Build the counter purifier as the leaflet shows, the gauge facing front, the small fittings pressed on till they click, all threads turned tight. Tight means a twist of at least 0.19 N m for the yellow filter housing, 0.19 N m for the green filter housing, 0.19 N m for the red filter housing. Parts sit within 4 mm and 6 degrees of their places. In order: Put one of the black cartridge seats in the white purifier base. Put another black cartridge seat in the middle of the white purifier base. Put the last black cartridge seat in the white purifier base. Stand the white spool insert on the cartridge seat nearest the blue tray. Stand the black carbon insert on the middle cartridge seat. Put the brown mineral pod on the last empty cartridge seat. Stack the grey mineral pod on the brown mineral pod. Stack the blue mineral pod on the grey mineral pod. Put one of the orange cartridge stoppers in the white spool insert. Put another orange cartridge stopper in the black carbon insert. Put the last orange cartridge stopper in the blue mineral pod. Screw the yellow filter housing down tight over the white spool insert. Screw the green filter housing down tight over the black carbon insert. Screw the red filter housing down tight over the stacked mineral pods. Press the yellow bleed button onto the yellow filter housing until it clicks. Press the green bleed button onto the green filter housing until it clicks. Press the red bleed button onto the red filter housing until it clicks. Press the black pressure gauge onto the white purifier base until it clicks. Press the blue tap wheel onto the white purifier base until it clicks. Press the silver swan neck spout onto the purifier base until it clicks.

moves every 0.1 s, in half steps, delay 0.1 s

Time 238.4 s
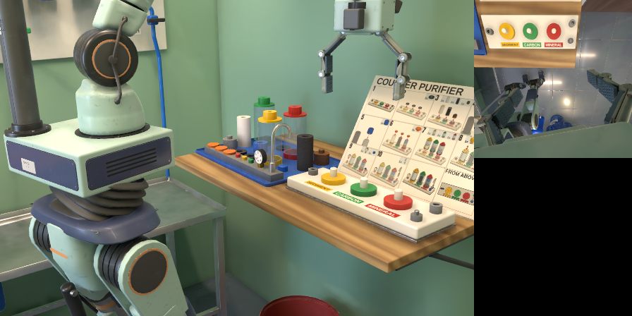C518 R558549495501600501576500435138e478450517

hold
B502502497
B506508488
B512516476
B519523466
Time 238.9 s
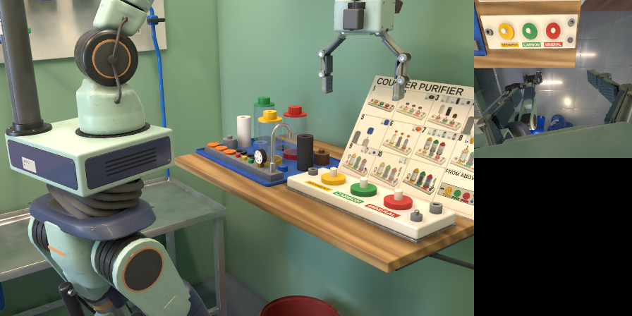C518 R557549494501600501574500433138e478450518

B523527459
B526530454
B526531452
B526530452
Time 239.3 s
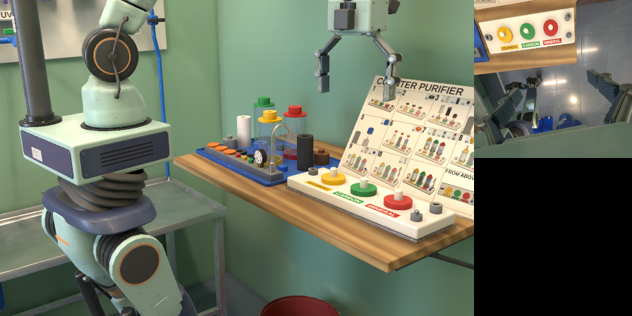C518 R554549494501600501566500424138e478450526

B523527457
B518522466
B512515477
B507508488
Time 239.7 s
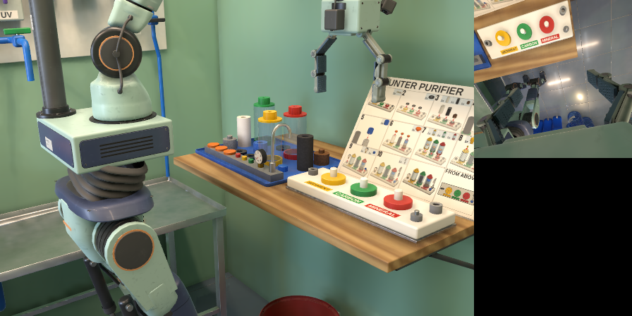C518 R551549493501600501556500417138e480450535

hold
hold
hold
hold
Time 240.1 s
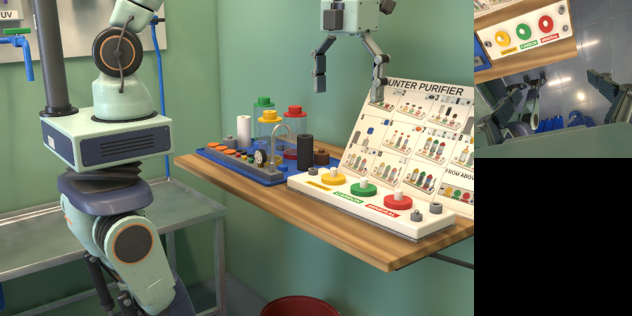C518 R551549493501600500555500417138e480450537

R500498502
R499488512
R498478528500498500500
R495476557500494500500
R493478583500490500500
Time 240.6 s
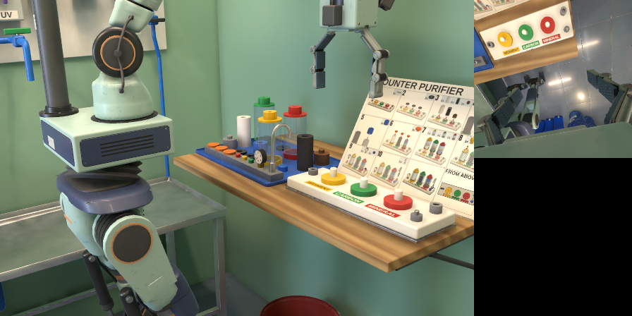C518 R551546496501600500555500417138e478449537

R490482599500490500500
R491488607500490500460
R490494605500490502460
R492494605500488502460
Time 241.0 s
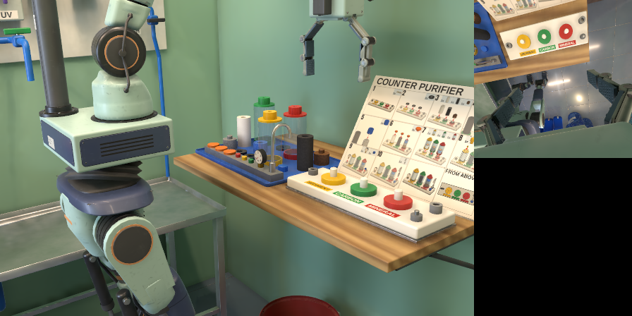C518 R548542516501600500561499421138e469445542

R491496609500488500460
R491498607502490500460
R491502607502490502460
R492504605500490502473
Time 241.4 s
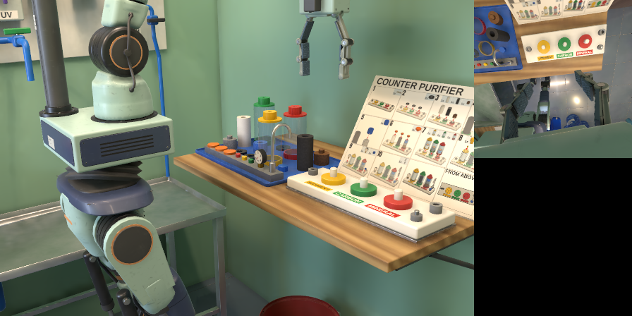C518 R546542540501600500568499426091e463443546

R490504605500488500500
R489504607502488500500
R490506605502490500500
R493510607502490500500
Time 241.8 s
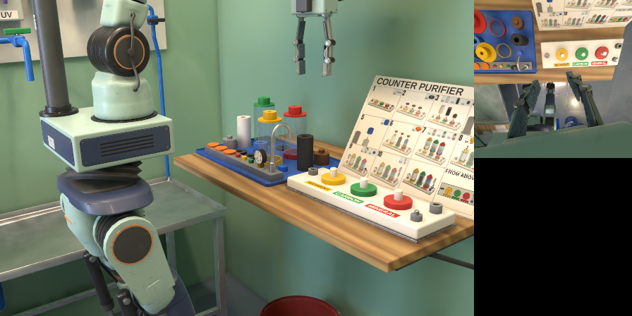C518 R544542563501600500574499432064e462444552

R490512605500490500500e505512542
R490512605500490500500e506516546
R491514607502488500500
R493516607502488500500
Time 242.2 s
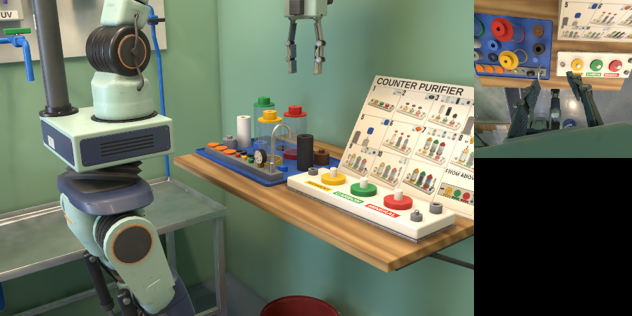C518 R542545586500600500578499438064e463446560

R492518603502490500500
R490522605502490500500
R489526607500490500500
R490528603500488500500
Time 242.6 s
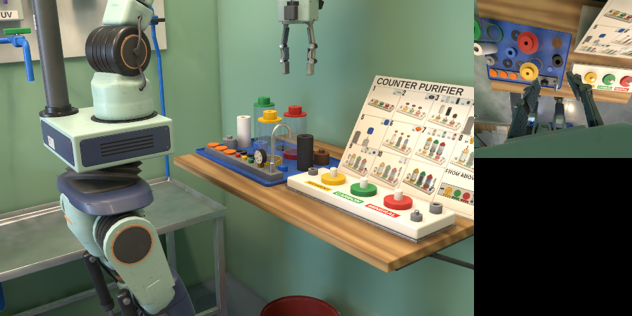C518 R540549609500600500583500445064e466452570

R492532599502490500500
R492538597502490500500
R492548597502490498500
R492556595502490498500
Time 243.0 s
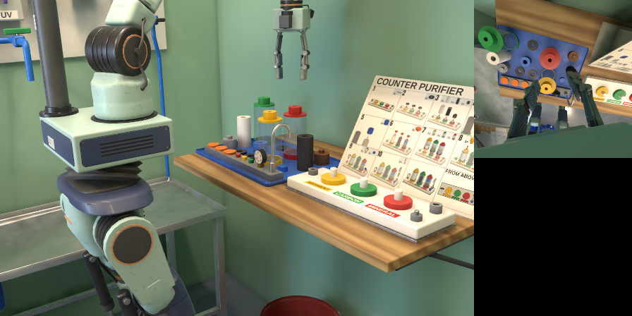C518 R538555630500600500587500451064e471461582

R493564583502492500500
R494576575502492500500
R497586558502494500500e512560547
R496594544502496498500
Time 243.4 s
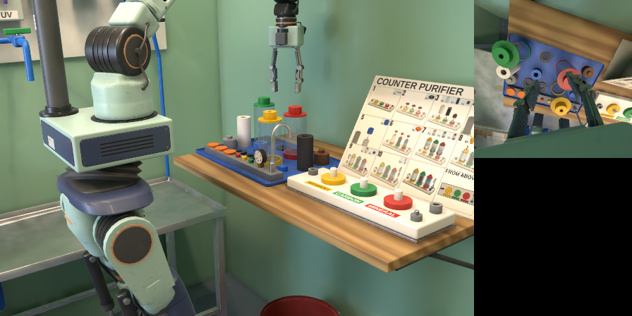C518 R536569649500600500590500457064e475473593

R498602528
R497606518502498500500
R500600506
R502592500
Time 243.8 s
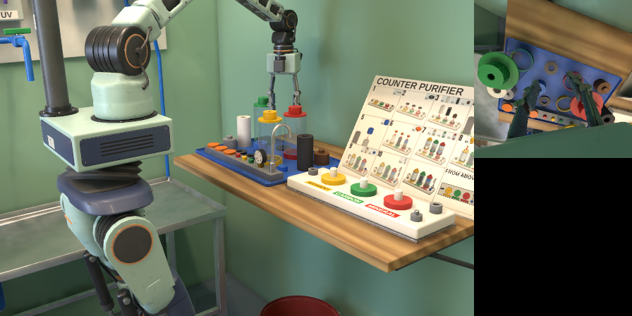C518 R535591657500600500591500459064e478486601

R500570500
R500544500
R500520500
hold
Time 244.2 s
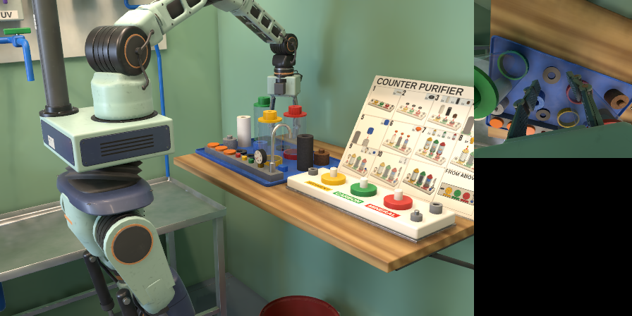C518 R535607657500600500591500459064e480494604

R500500498
hold
R500502500
R498510502
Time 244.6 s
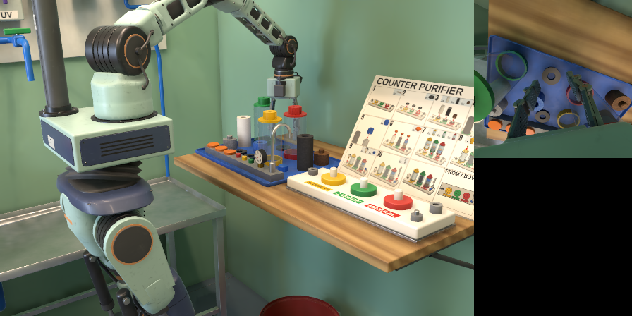C518 R535607657500600500591500459064e481495604

R496520502
R496528502
R496532500
R498528500
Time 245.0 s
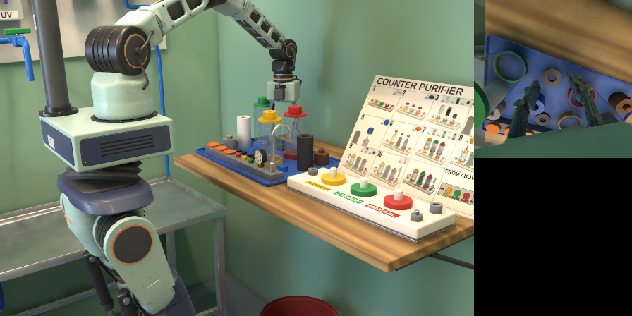C518 R535611657500600500591500459064e481497604

R498520500
R500510500
hold
R500500500
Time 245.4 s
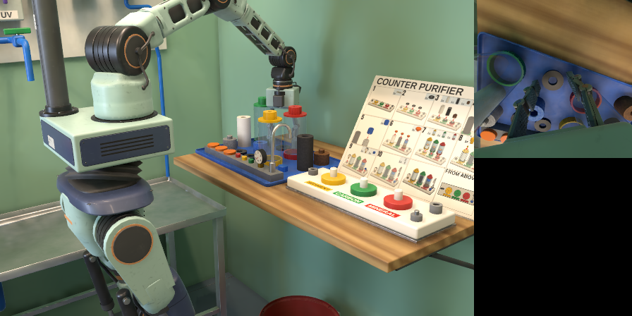C518 R535616657500600500591500459064e481499605

R500500500500500500460
R500500500500500500460
R500500500500500500460
R500500500500500500460
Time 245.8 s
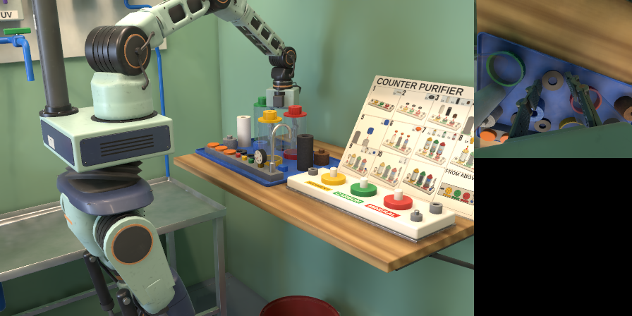C518 R535616657500600500591500459050e481499605

R500500500500500500490
R500500500500500500490
R500500500500500500490
hold
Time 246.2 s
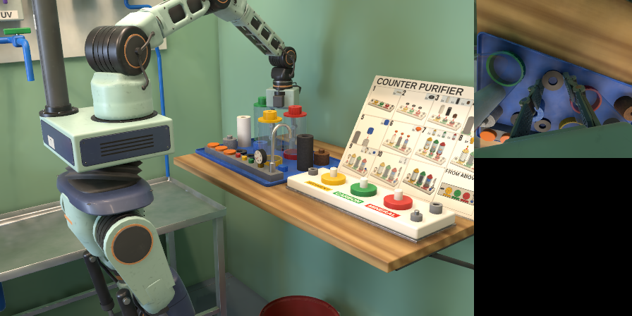C518 R535616657500600500591500459047e481499605

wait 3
R500482500
R500460500
R500432500
R500414500
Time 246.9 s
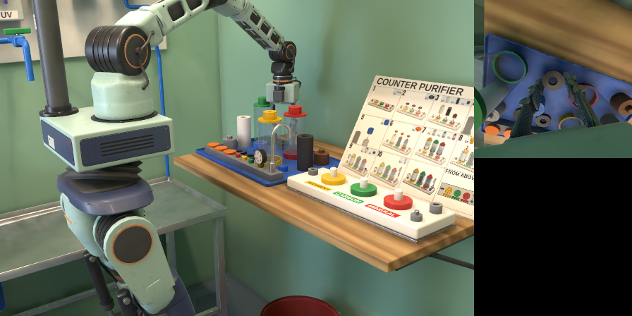C518 R535610657500600501591500459047e481497604

R502400500
R502396496
R501396490e480450482
R502398480
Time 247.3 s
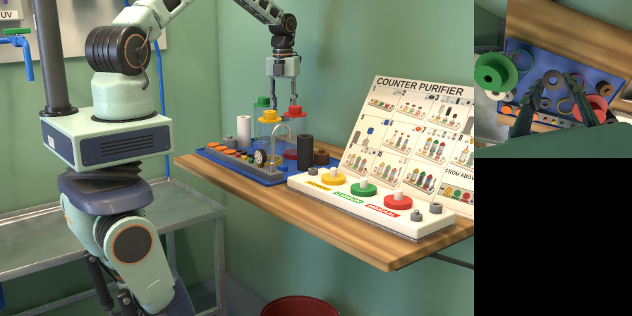C518 R535588656500600501591500459047e478485600

R507404465
R514412445
R516438422
R521460410
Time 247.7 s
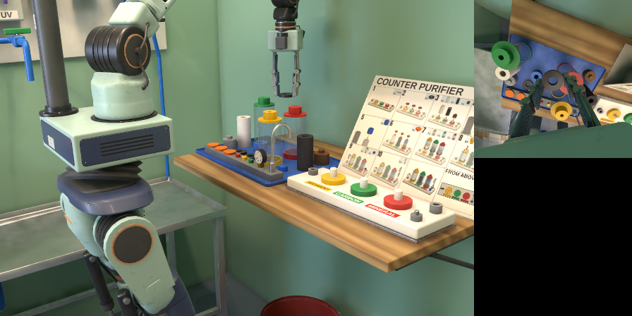C518 R537568647500600501591500459047e474473593

R522480400
R522494396
R522506396
R522512396
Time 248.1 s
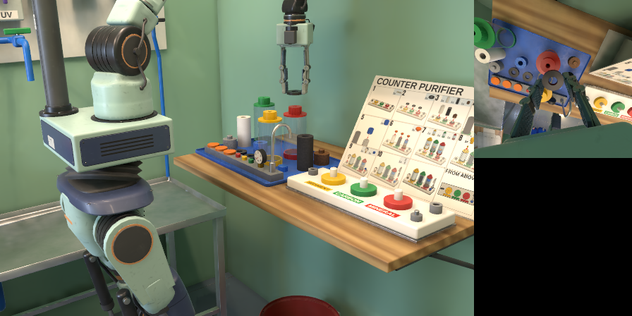C518 R541565625500600501591500459047e474462582

R524516396
R524520396498500500500e507486467
R522524396e510492471
R520526400
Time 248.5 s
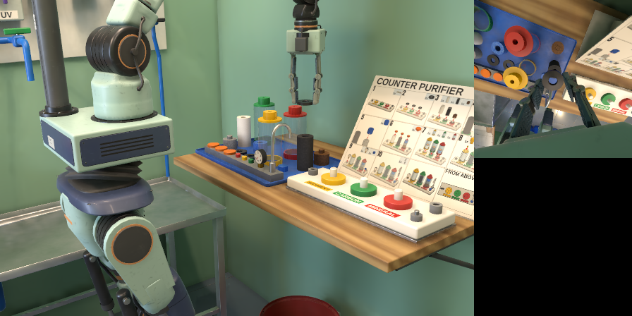C518 R546569603500600500591500460047e475458573

R522530400
R522534398
R520536402
R520540402
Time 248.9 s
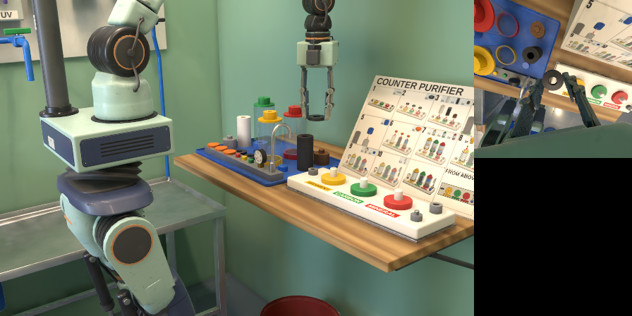C518 R551576581500600500591500459047e479457566

R519544406
R519548410
R518554420
R515560433
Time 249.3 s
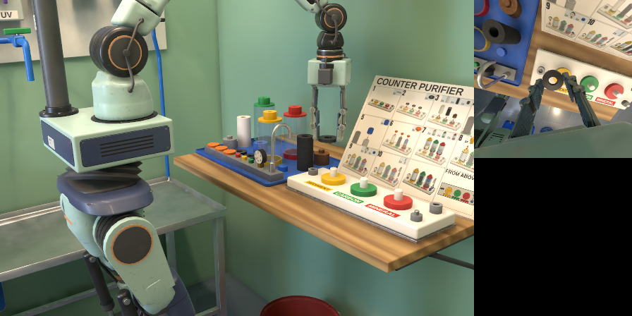C518 R555585561500600500591500459047e487459559

R508550455
R504534480
R502518494
R500506500
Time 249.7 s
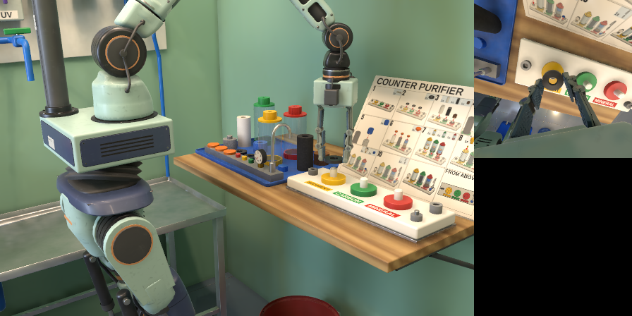C518 R557595553500600500591500459047e494464555

hold
hold
R500510502e507508507
R500522502e511514509
R500526502e512514505
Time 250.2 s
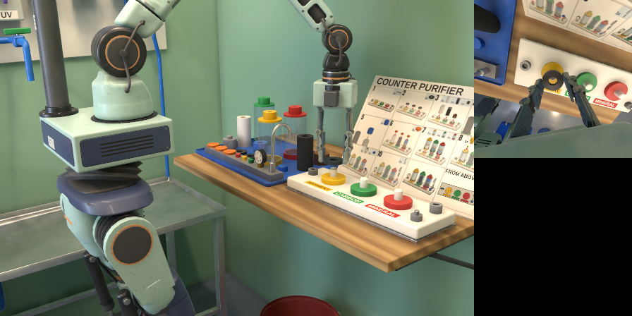C518 R557596553500600500591499459047e495465556

R500520502e510512501
R500518500e510510501
R500520500e510512501
R500520500e510510501
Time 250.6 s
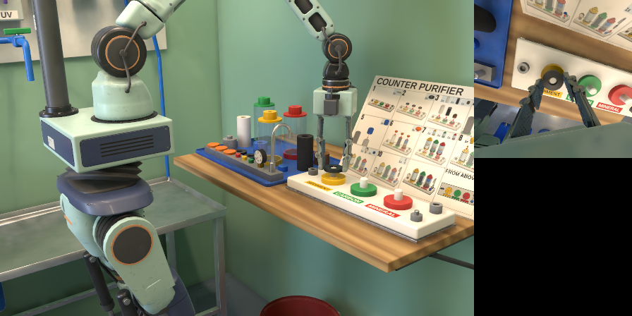C518 R557601554500600500591500459047e497468557

R500518500e510510501
Re506506500
hold
hold
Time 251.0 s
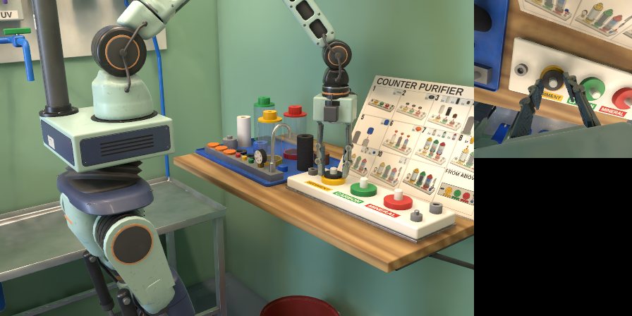C518 R557605554500600500591499459047e499470557

hold
R500500500500500500512
hold
hold
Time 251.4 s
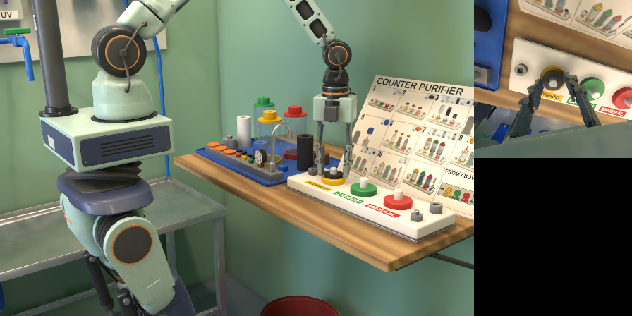C518 R557605554500600500591499459055e499470557

hold
R500498500
R500484500
R498466502
R493440511500504500500
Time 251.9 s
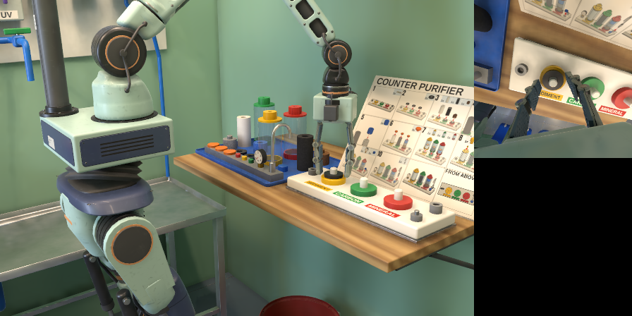C518 R557603554500600500591499459059e498469557

R488420521500508500500
R477412536500514500500
R468418547500520502500
R461424561500524502500
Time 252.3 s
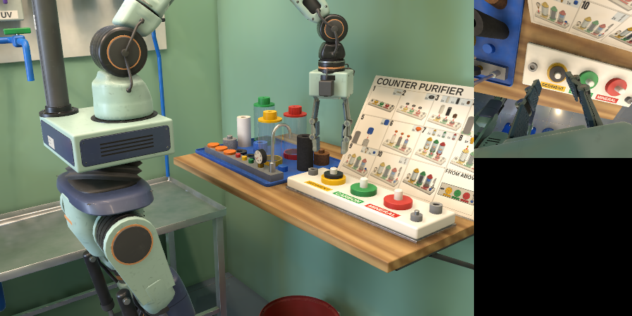C518 R554588558501600500589499454059e488460558

R453432568500528502500
R445444571498530500500
R442450577500530500500
R438460579500532502500
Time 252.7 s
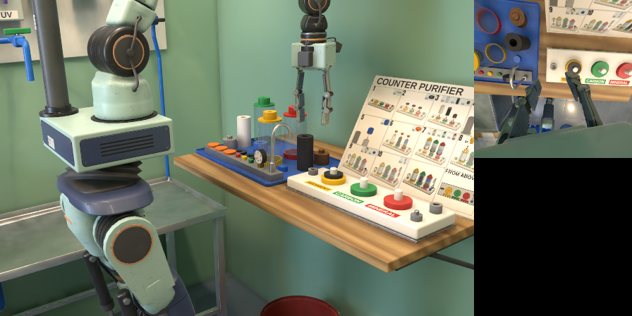C518 R544573572501600500578499437059e474452561

R440470577500534502500e447484520
R438476581500536500500
R435482586500536500500
R434490584500536500500
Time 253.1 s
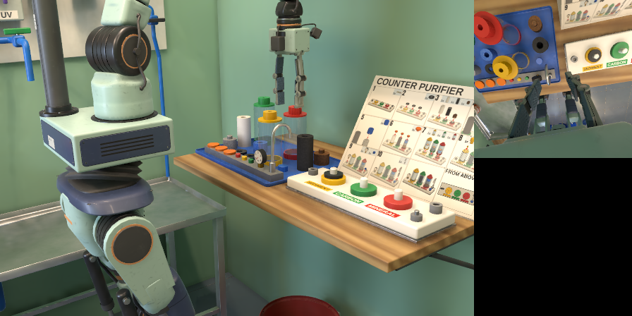C518 R531565589501600500560500420059e461447565

R437496587500536502500
R439504589500536502500
R441512591502536500500
R447522589502534500500
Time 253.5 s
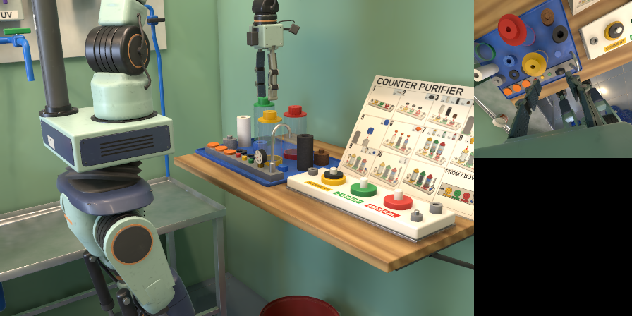C518 R517564608500600499536499407059e454447570

R449528590502534500500
R457540590500534500500
R463550589502532500500
R471562583502530500500e490548571
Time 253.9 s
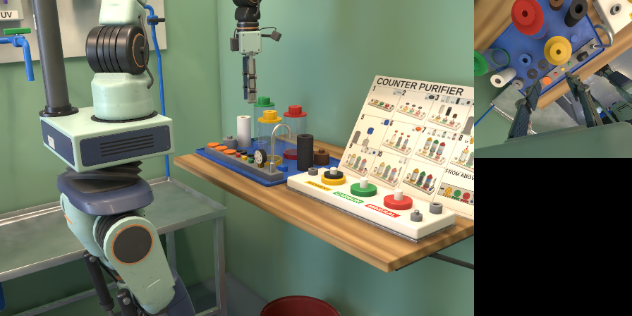C518 R506570627500600499512499401059e450452581

R478572574502526500500
R483584564502522500500
R488592551502518500500
R493594535502512500500
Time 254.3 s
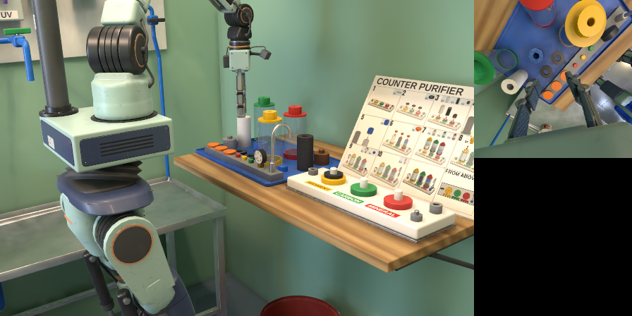C518 R500585643500600499492499400059e449464596

R496590522502508500500
R499568510
R500544504
R502520500
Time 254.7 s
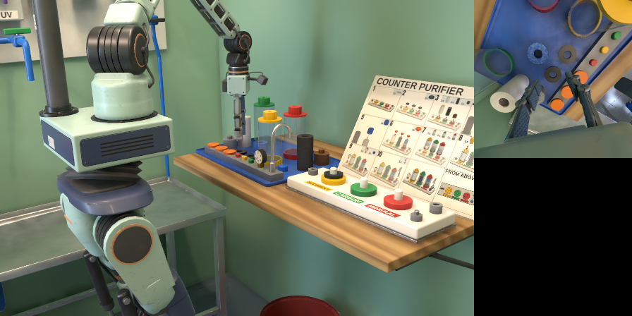C518 R499604649499600499485499401059e452475605

hold
hold
hold
R500510498
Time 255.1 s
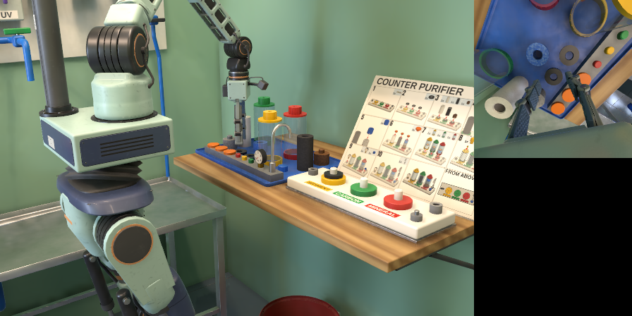C518 R499607649500600500485500401059e453477606

R498522498
R498532498
R500536500
R500530500
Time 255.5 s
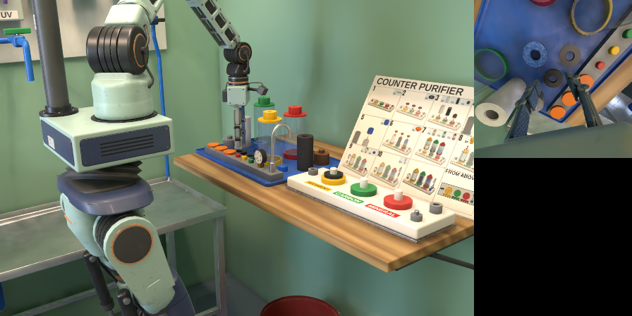C518 R499612649500600500485500401059e454479607

R498520498
R500510500
R500504500
hold
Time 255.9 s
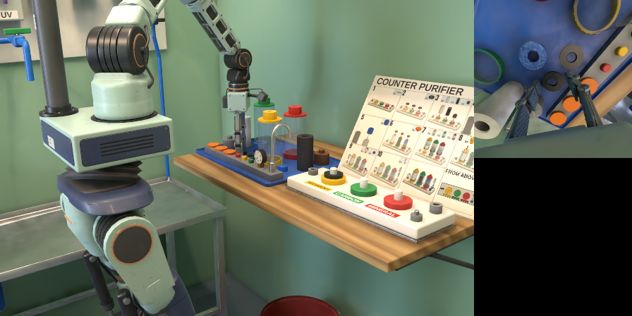C518 R499616649500600500485500401059e455482609

R500500500500500500460
R500500500500500500460
R500500500500500500460
R500500500500500500460
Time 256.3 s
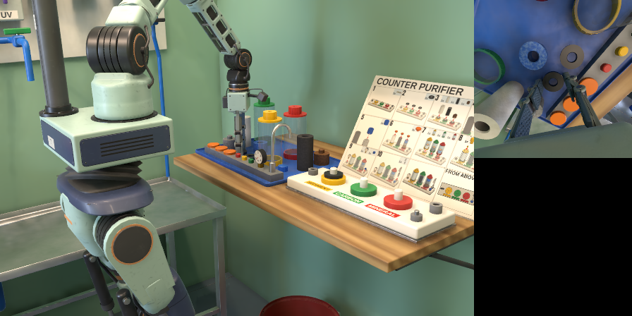C518 R499616649500600500485500401047e455482609

R500500500500500500490
R500500500500500500490
R500500500500500500490
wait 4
R500480498
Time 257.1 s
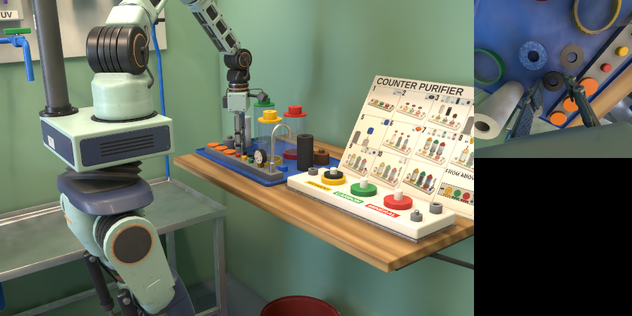C518 R499616649500600500485500401046e455482609

R500456498
R500428494
R499408486
R500398472
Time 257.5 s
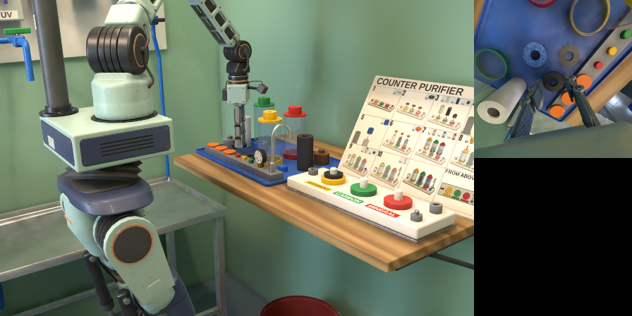C518 R499607648500600500485500401046e453476605

R501400458
R503406444e475436442
R504412429
R510428419498500500500
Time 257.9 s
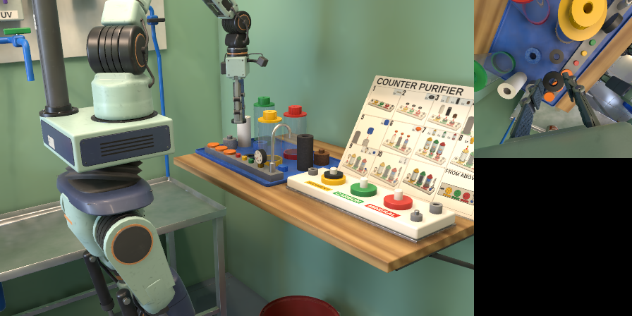C518 R499585639500600501485501401046e448461593

R517438410
R526450404
R534462401
R544474400
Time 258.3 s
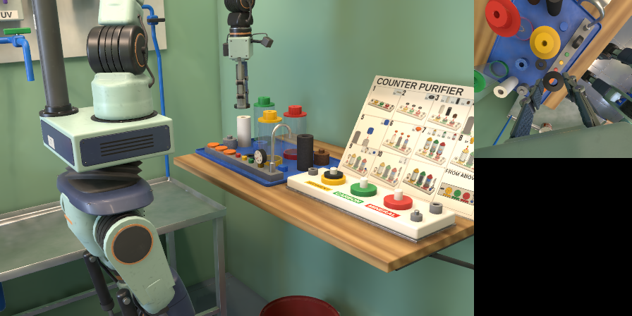C518 R503571621500600501485501401046e447449577

R550482402
R557490405
R563494407
R569500412
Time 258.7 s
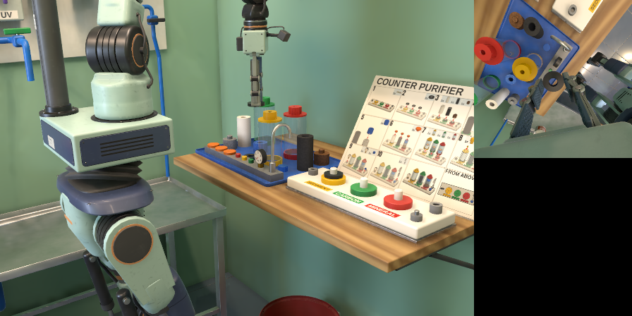C518 R513567599500600501485501401046e450445567

R573506414
R574512418e545518506
R576516420
R578518422
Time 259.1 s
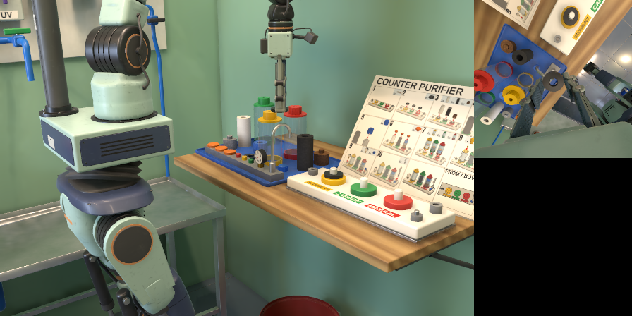C518 R529568581500600500485500401046e459447566

R578522422
R576526424
R574530424
R574534424
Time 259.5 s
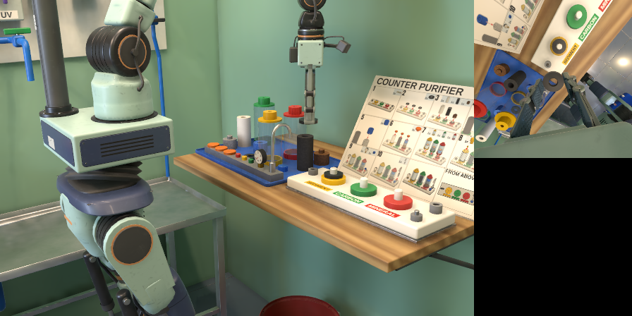C518 R545573564500600500485500401046e474453566

R572538422
R568542422
R564548425e570552478
R558554427
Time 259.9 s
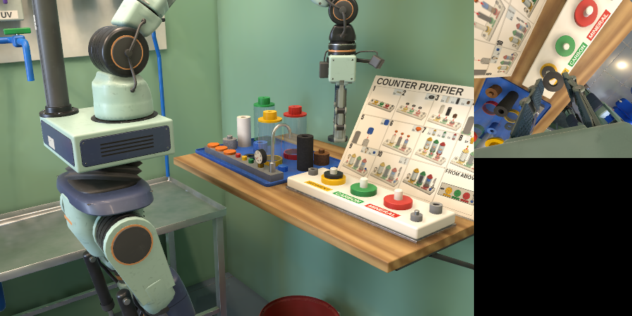C518 R561581547500600500485500401046e490463561

R547558436
R529548458
R514536479
R506520494
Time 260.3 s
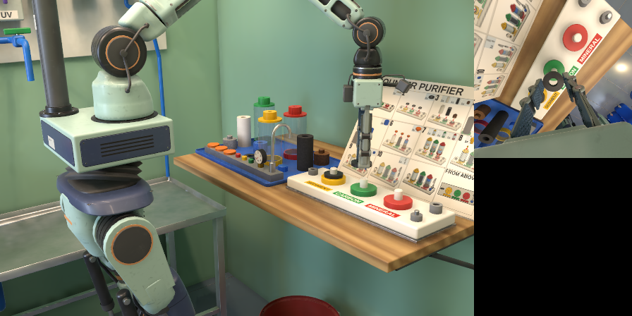C518 R571592534500600500485500401046e502473556

R502506500500502500500
hold
hold
R500512500
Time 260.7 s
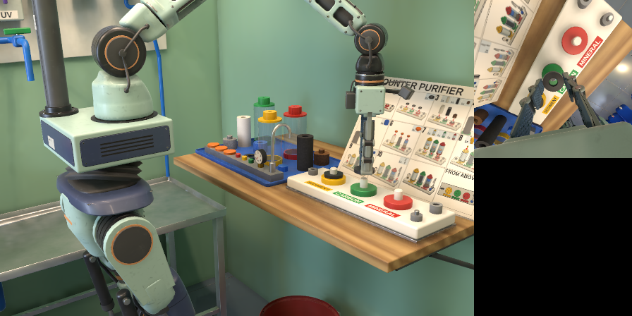C518 R572595533500600500484500401046e504475555

R500524500
R500526500
R500522500
R500520500
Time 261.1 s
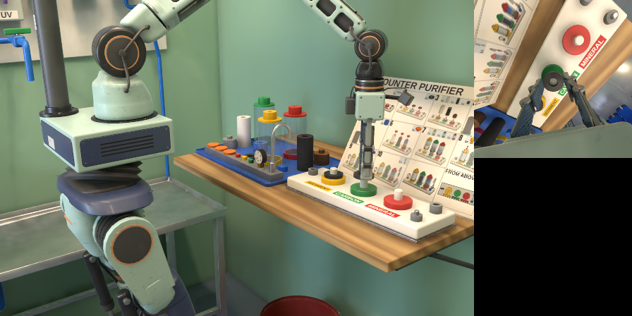C518 R572599533500600500484500401046e505477555

R500522500
R500520500
R500518500
hold
